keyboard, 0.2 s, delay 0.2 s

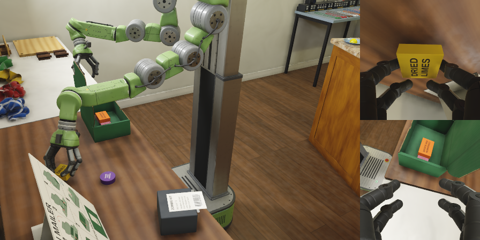R -438 635 1536, 30 77 -57, -71 -22 -67, 59, tips 18 -38 147, 18 38 147, -18 38 146, -18 -37 147. L -393 744 910, -12 88 -45, 97 0 -26, 52, tips 18 33 147, 18 -35 147, -18 -19 144, -18 19 144. Base. Camera 800, 2 50 87, 100 -3 0

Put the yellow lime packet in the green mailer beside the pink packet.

L> d36 r7 w28 q4 x15 thumb 0 -1 -1 index 0 2 0 middle 0 2 -1 ring 0 -3 -1
